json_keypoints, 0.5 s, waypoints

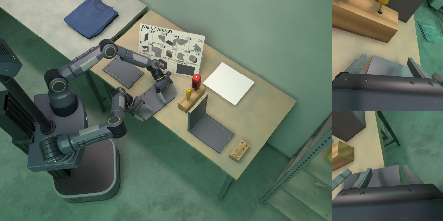R 530 91 41, 64 -32 -69, -73 -55 -42, 80. L 685 201 42, 37 -67 -64, -67 -67 32, 104. Base. Camera 646 -849 1924, 0 45 -89, 100 -9 -4
{"right": {"points": [453.1, 129.8, 124.4, 566.6, 118.6, 61.9, 493.9, 63.6, 20.1]}, "left": {"points": [640.3, 281.7, 118.9, 643.2, 159.3, 61.6, 726.0, 242.9, 21.9]}, "base": [0.0, 0.0, 0.000]}

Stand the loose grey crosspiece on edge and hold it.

{"right": {"points": [466.0, 139.5, 122.7, 579.5, 128.4, 60.2, 506.8, 73.3, 18.4]}, "left": {"points": [626.9, 273.0, 116.8, 629.9, 150.6, 59.6, 712.6, 234.2, 19.8]}, "base": [0.0, 0.1, 0.000]}
